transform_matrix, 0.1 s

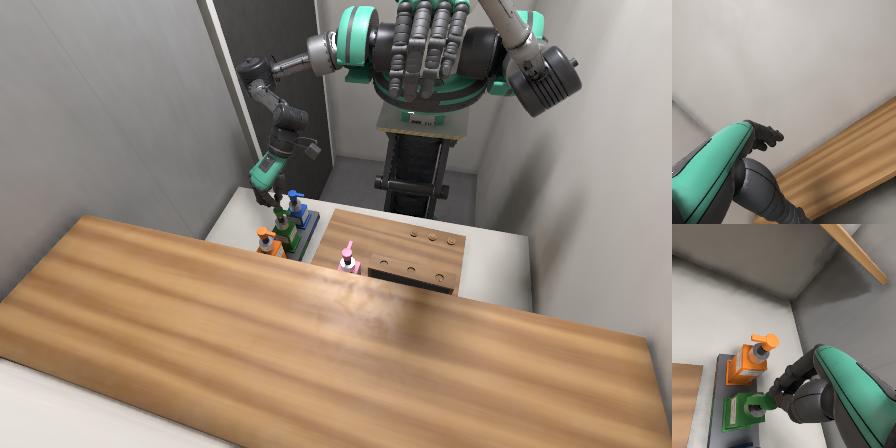R 481 -317 216, 0 0 -100, 85 -53 0, 0, tips 15 45 123, 25 49 125, 6 50 124, -10 40 63, -21 39 56. L 583 2 624, 50 0 -87, -87 0 -50, 96, tips 15 12 123, 21 -106 124, 4 -106 125, -13 -107 122, -28 -104 102. Base. Camera 980 46 855, -57 -23 -78, -28 96 -8
right matrix: 0.533 0.846 -0.005 0.481 0.846 -0.533 0.000 -0.317 -0.003 -0.004 -1.000 0.216; gripper: 0.000; thumb: 0.015 0.045 0.123; index: 0.025 0.049 0.125; middle: 0.006 0.050 0.124; ring: -0.010 0.040 0.063; little: -0.021 0.039 0.056
left matrix: 0.004 -0.869 0.495 0.583 -1.000 -0.004 0.002 0.002 0.000 -0.495 -0.869 0.624; gripper: 0.096; thumb: 0.015 0.012 0.123; index: 0.021 -0.106 0.124; middle: 0.004 -0.106 0.125; ring: -0.013 -0.107 0.122; little: -0.028 -0.104 0.102
base: 0.000 0.000 0.000

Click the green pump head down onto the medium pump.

right matrix: 0.533 0.846 -0.005 0.481 0.846 -0.533 0.000 -0.317 -0.003 -0.004 -1.000 0.210; thumb: 0.016 0.045 0.123; index: 0.024 0.049 0.125; middle: 0.006 0.050 0.125; ring: -0.010 0.040 0.060; little: -0.020 0.040 0.054
